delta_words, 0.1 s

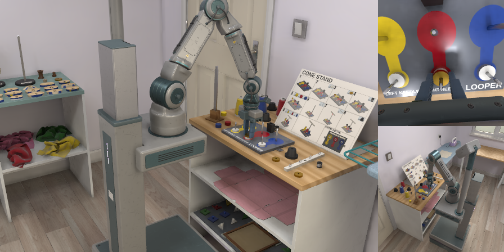R 273 729 1636, -1 100 -1, 54 0 -84, 29. Base. Camera 1524, 0 39 92, 100 -1 0

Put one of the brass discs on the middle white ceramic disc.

R right 0 open 17 B500500500
